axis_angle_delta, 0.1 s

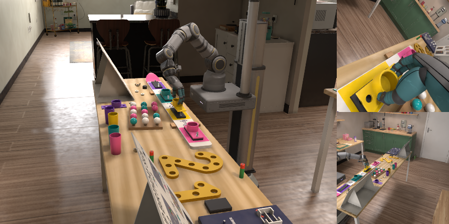R 403 378 74, -1 1 -100, -23 97 1, 42, tips 13 11 105, 18 66 106, 3 65 105. Base. Camera 850 1777 589, -26 -89 -36, -96 27 2

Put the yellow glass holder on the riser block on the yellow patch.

position: 0.0 0.0 -0.5; gripper: 2.7; thumb: 0.1 1.5 -0.2; index: 0.0 -1.0 -0.1; middle: 0.0 -0.6 -0.1
base: 0.0 0.0 0.0
